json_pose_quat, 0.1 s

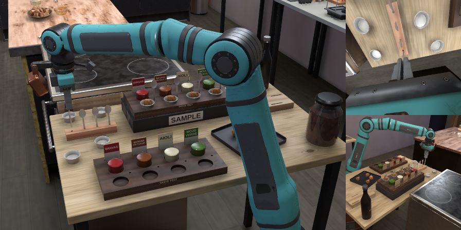R 638 457 939, 0 0 -100, -99 11 0, 4. Camera -599 651 1587, 79 -36 -50, -42 -91 0
{"arm": {"position": [0.638, 0.457, 0.939], "rotation": [0.000, -0.668, 0.744, 0.002], "gripper": 0.004}}

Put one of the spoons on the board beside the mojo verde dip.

{"arm": {"position": [0.617, 0.443, 0.974], "rotation": [-0.001, -0.668, 0.744, 0.000], "gripper": 0.005}}
